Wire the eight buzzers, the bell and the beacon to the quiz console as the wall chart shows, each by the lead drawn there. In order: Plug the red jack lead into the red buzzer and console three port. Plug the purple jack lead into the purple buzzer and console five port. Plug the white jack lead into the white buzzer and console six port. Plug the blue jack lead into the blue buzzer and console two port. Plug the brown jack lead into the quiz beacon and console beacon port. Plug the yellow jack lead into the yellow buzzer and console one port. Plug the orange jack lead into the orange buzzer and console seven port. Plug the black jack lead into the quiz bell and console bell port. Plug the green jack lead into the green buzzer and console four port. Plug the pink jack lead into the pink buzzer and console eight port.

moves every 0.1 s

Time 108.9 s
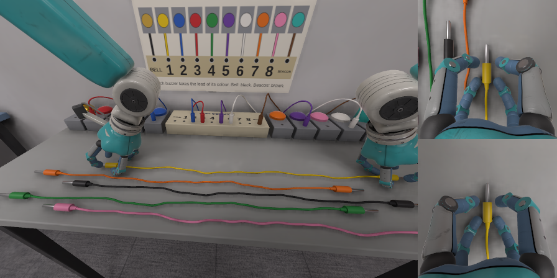C535 R603566310556583497438540432031t500476623i524500623m500521622r479500622e622477280 L439565320445583503445461574032t500524623i524500623m500479622r479500622e427465300 E500535

Rm500504501 L499504499r497500502
R501504499m500505502r495500502 Lm500496502
Rm500506502 Lm500495503r495500503
Rm500507503r493500503 Lm500494503r494500503
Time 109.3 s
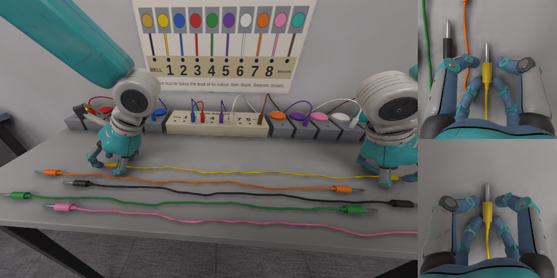C535 R603566310556583497438540433030t500476623i524500623m500520621r480500621e621477280 L439565320445583503445461574031t500524623i524500623m500480621r480500621e426465300 E500535

Rt500501500m500506503r494500503 Lt500498500i499500500
Rt500505500i495500500m500500502r501500502 Lt500494500i495500500m500501502r501500502
Rm500499502 Lm500502502r502500502
Rt500505500i495500500m500498501r502500501 Lt500494499i495500500m500502501r502500501
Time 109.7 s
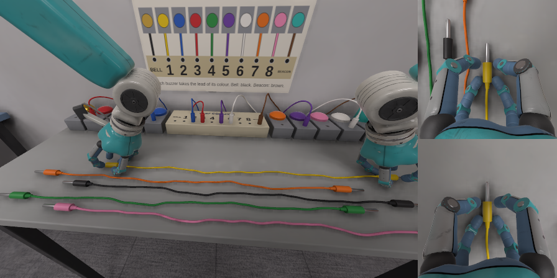C535 R603566310556583497438540433025t500479623i521500623m500518622r482500622e621477280 L440565320445583503445461574024t500519624i521500623m500482622r482500622e426465300 E500535

Rt500505500i495500500m500503501r497500501 Lt500494500i495500500m500497501r497500501
Rt500505500i495500500 Lt500495500i495500500
Rt500505500i495500500 Lt500495500i495500500
Rt500505500i495500500 Lt500495500i495500500
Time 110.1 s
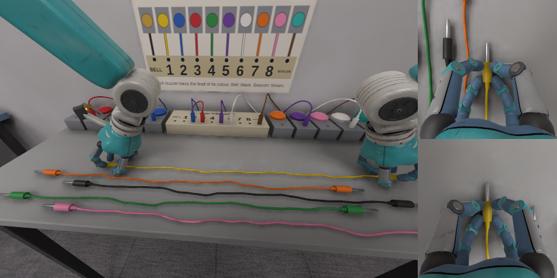C535 R603566310556583497438540433019t500485623i516500623m500517621r483500621e621477280 L439566320445583503445461574017t500513623i515500623m500483622r483500622e426465300 E500535

Rt500505500i495500500m500504502 Lt500495500i495500500
Rt500505500i495500500 Lt500495500i495500500
Rt500505500i494500500 Lt500500499i494500500
Rt500501500i498500500m500503502 Lt500493496i491500495m500506498r505500498
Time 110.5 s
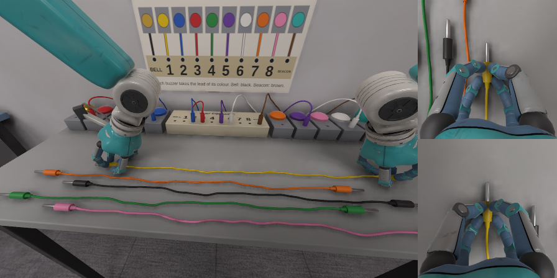C535 R603566310556583497438540433014t500490624i511500624m500518621r482500622e621477280 L439566320445583503445461574015t500510624i512500624m500482622r482500622e427465300 E500535

Rt500506496i491500495m500494498r506500498 Li491500494r506500498
R501500499 L499500499
R501495499 L500495499i491500495
R499487499 L501487499t500495498i492500496
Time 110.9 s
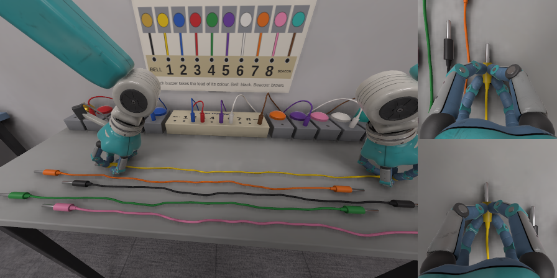C535 R603565310556583497438539432011t500492622i508500622m500517622r483500622e622476280 L439565319444583503445461574011t500507622i509500621m500483622r483500622e426465300 E500535

R498479499t500503499i493500496m500494497r507500497 L503479499i494500497m500507497r506500497
R496476499t500504498i493500496 L504476499t500495497i494500496r507500497
R495477500t500505497i492500495m500492496r508500496 L504477499t500494497i492500496m500509496r508500497e501482498
R497483500t500506497i491500495m500491496r509500496 L503483500t500494496i491500495m500510495r509500496
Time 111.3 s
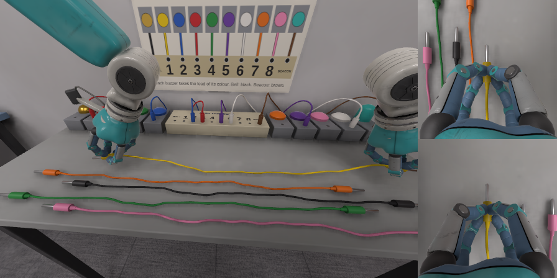C535 R602556310556583497438540432009t500494621i507500621m500516621r484500621e623471279 L441556319445583503445461574010t500506622i507500621m500483622r484500621e426458299 E500535

R499492499t500506496i490500494m500490495r510500495 Lt500493496i490500495m500511495r510500496
Rt500507496i489500493m500489495r511500495 L500497499i489500494m500512494r511500495
Ri488500492m500488494r512500494 Lt500492495i488500493m500513493r512500494
Rt500508495i487500491m500487493r514500493 Lt500491495i487500492m500514493r513499493
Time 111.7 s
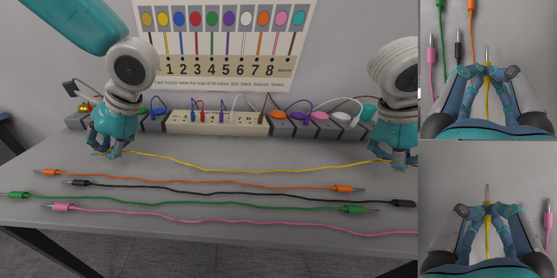C535 R602554310556583497438539432008t500494621i506500621m500516621r484500621e623470279 L441554319445583503445461574008t500506621i506500621m500484621r485500622e426456299 E500535

Rt500509495i486500491m500486493r515500492 Lt500490494i486500491m500515492r514499492
Rt500509494i485500490m500485492r516500491 Lt500490493i485500490m500516491r515499491
Rt500510493i484500489m500484491 Lt500489492i484500489m500517490r516499490
R500500500t500511493i483500488m500483490r518500490 Lt500488492i483500488m500519489r517499490
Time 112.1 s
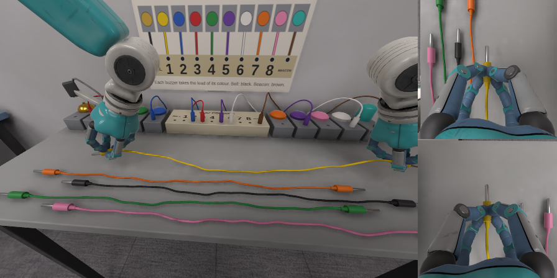C535 R602554310556583497438539432007t500495620i506500620m500515621r485500621e623470279 L441554319445583503445461574007t500505621i506500620m500484621r485500621e426456299 E500535

Ri482500487m500482489r519500489 Lt500488492i482500488m500520489r518499490
R500499499t500512492i481500486m500481489r520500488 Lt500487492i481500487m500521488r519499489
Ri480500485m500480488r521500487 Lt500487491i480500486m500522487r520499488
R499497499t500513491i479500485m500479488r522500487 L500498499t500486490i479500485m500522486r521499487
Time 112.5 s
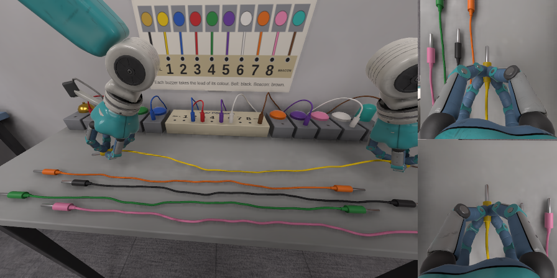C535 R602555310556583497438539432006t500495620i506500620m500515621r485500621e623470279 L441554319445583503445461574007t500505621i506500620m500485621r485500621e426456299 E500535

R495494501501501501500i478500484m500478487r523500486 L499494501501499499500t500485489i478500484m500523485r522499486
R489489502502502503500 L497489502502498497500r522499486
R481482504504504506500t500514490 L496482504503497494500
R474475506505506508500r523500485 L494475506503495492500r521499487
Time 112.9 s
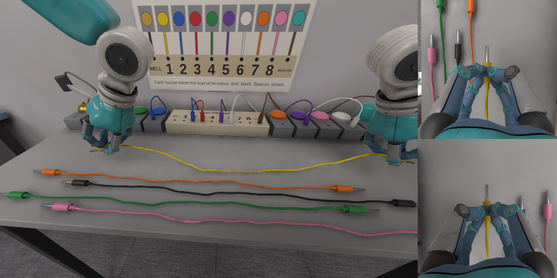C535 R597551311552585498434539436006t500495620i505500620m500514621r485500621e623468279 L440550321448585504442462572006t500504621i506500620m500485621r486500621e422452298 E500535

R468469508506507509500 L492469508504494490500r521499487
R463465510507508510500 L491467509505493489500r521499487
R460463510507508511500e492483506 L491464509505492488500r521499487e469475484
R461463509507508512500e491483506 L491463509505492488500r521499487e470476482
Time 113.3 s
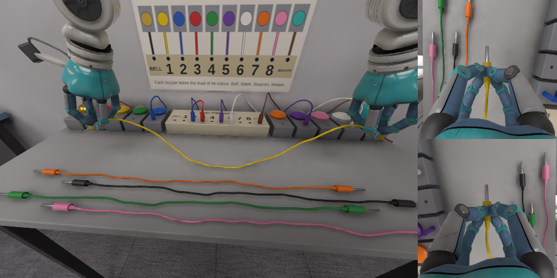C535 R581537315539592501422534447006t500495620i505500620m500514621r485500621e620462281 L437537325462592505429468563006t500504621i506500620m500485621r486500621e409442292 E500535

R461463510508508512500 L491463509505493488500r521499487e471480481
R461464510508509511500 L491465510505493488500r521499487
R460465512507509511500m499479486 L490467512505492488500r521499487
R460468515507509512500m499479486 L490469514506492488500r521499487
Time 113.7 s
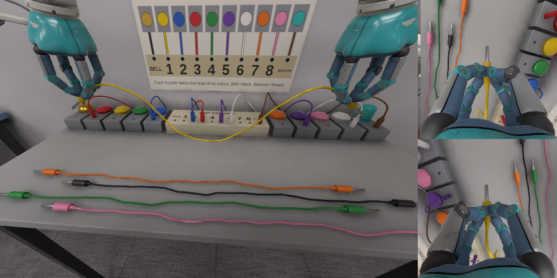C535 R564522320523597508411525462006t500495620i505500620m500514621r485500621e615456284 L433522330479597509417477552006t500504621i506500620m500485621r486500621e396435284 E500535

R459473519508508512500m499479486 L491473518506493489500r521499487
R459476522508508512500m499479486 L492476521505493488500r521499487
R459480525507509512500m499479486 L491480523505492488500r521499487
R458482528508509512500m499479486e475497513 L490482525506492487500r521499487e489502493
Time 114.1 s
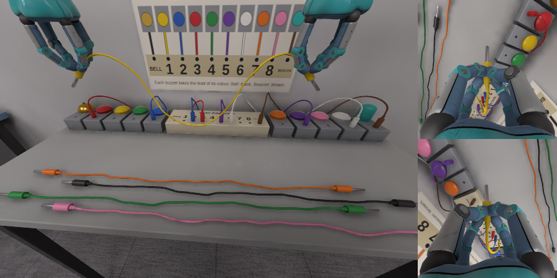C535 R546512330507598516404511476006t500495620i505500620m500514621r485500621e607455289 L430512339495599516409489540006t500504621i506500620m500485621r486500621e388435278 E500535

R459483528508509512500m499479486e475497512 L491483526506492488500r521499487
R459483528508509512500t500515490i477500482m499477485r524500484 L491482526506492488500m501524485r521499487
R459483528508509512500t500514490i478500483m499479486r523500485 L491483526506492487500m501524485r521499487
R458483528509509512500m499479486 L491483526506492487500m501523485r521499487
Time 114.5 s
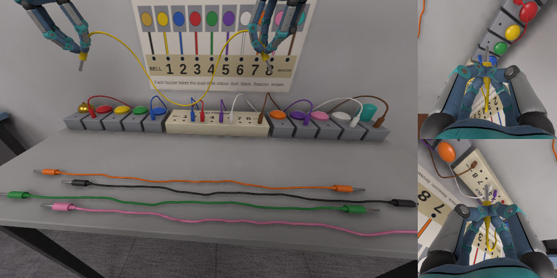C535 R527505343493596527401496490005t500496620i506500620m500514621r485500621e595454294 L426505351511596525404504529006t500504621i506500620m500485621r486500621e385437276 E500535

R458483527509509511500t500515489i477500482m499477485r524500484 L491483526506492488500m501523485r521499487
R458484527508509512500t500517487i474500478m499474481r527500480 L492483526506492488500m501523485r521499487
R458487527508509512500t500519485i471500474m499471478r530500477 L492486525506493487500m501523485r521499487
R458491526509509513500t500520483i470500472m499470476r531500475 L491491523506492487500m501523485r521499487
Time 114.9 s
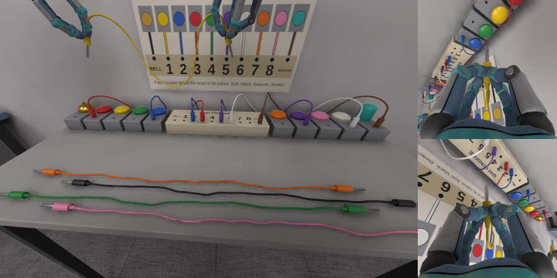C535 R508499355481590540402479502005t500496620i505500620m500514621r485500621e581455298 L423498362525590534404520519006t500504621i506500620m500485621r486500621e383441277 E500535

R458495523509509513500t500520484m499470477r531500476e470504504 L491495521506492487500m501523485r521499487e496510501
R459499521509510513500m499470477 L491498520507492486500m501523485r521498487e495511501
R460502519509510512500t500519484m499470477 L492502518507492487500m501523485r521498487
R463509517508509511500m499470477 L492509516506492488500m501523485r521498487
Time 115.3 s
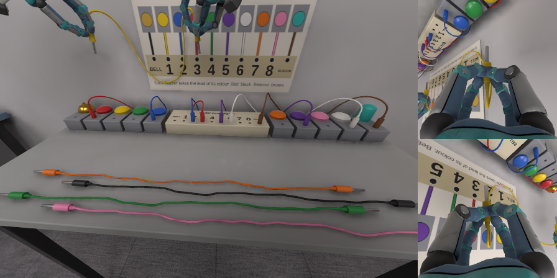C535 R490498365472580554409460511004t500496620i505500620m500514621r485500621e568459299 L419498372537580546408537510006t500504621i506500620m500485621r486500621e381446277 E500535

R471517513507507509500m499470477 L494516512504493490500m501523485r521498487
R480525508506505507500m499470477 L495524507503495493500m501524485r521498487
R488534503504503505500t500517487i473500477m499473481r528500480 L498533502502498496500m501524485r521498487
R494540499t500512492i478500484m499479487r522499486 L499540499501499498500m501524484r521498487
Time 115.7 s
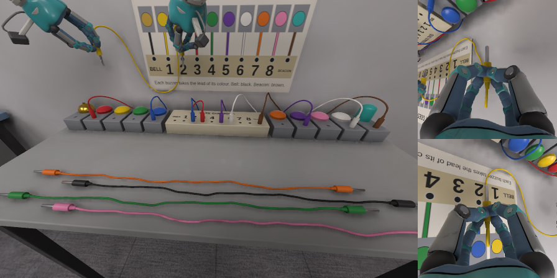C535 R480509370468572562415450515004t500497619i506500620m500514621r486500621e560467299 L417509376542574553412547505006t500504621i506500620m500485621r486500621e379455278 E500535

R499544496m499479487 L499544496m501523484r521498487e498522502
R500543494m499479486r522499486 L500543494m501523484r521498487e499520502
R500539489i478500483m499479486r522499486 L500539489m501523484r521498487e496518499
R499533485t500513491m499479486r522499486 L499534484m501523485r521498487e493514494
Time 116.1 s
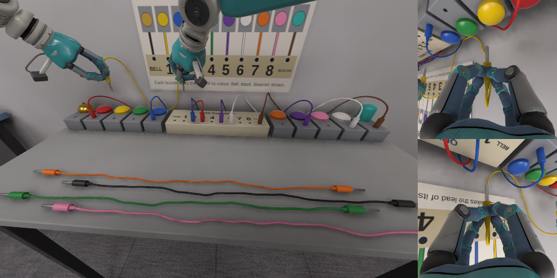C535 R480528367468571562415449515005t500496620i506500621m500514621r485500621e559478299 L417528374542573553412547505006t500504621i506500620m500485621r486500621e378464279 E500535

R499528482m499479486r522499486 L498527481m501523485r521498487e492509494
R498523481m499479486r522499486 L499522480m501523485r521498487e492506493
R499518483m499479486r522499486 L499518483m501523485r521498487e493505493
R499514487m499479486r522499486 L499515487m501523484r521498487e495506495
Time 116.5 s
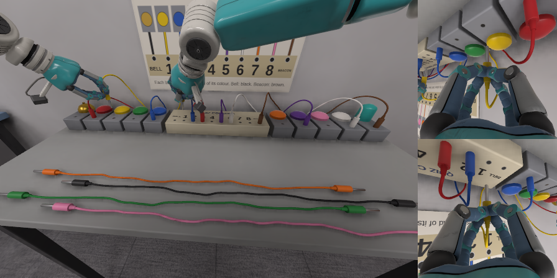C535 R479539360468571562415449515005t500496620i506500621m500514621r485500621e561484298 L416538366542573553412547505006t500504621i506500620m500485621r486500621e374467276 E500535

R500510492m499479486r522499486 L499510492m501523484r521498487e498506499
R500507496m499479486r522499486 L500506496m501523484r521498487e499502498
Rm499479486r522499486 L500502498m501523484r521498487e500502500
Rm499479486r522499486 Lm501523484r521498487e500502500
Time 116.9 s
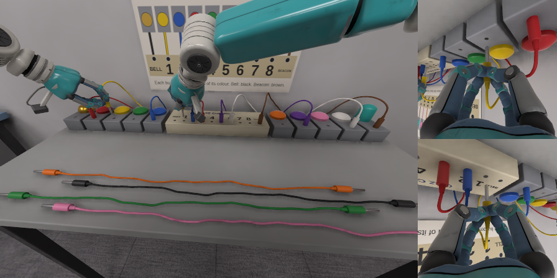C535 R479543358468571562415449515005t500496620i506500621m500514621r485500621e561486297 L416542364542573553412547505006t500504621i506500620m500485621r486500621e374468275 E500535

R500498499m499479486r522499486 Lm501523484r521498487
Rm499479486r522499486 Lm501523484r521498487
R501499499m499479486r522499486 L500499499m501523484r521498487
R501502498499500500500m499479486r522499486 L500501498m501523484r521498487
R502504498m499479486r522499486 L499503498499500500500m501523484r521498487
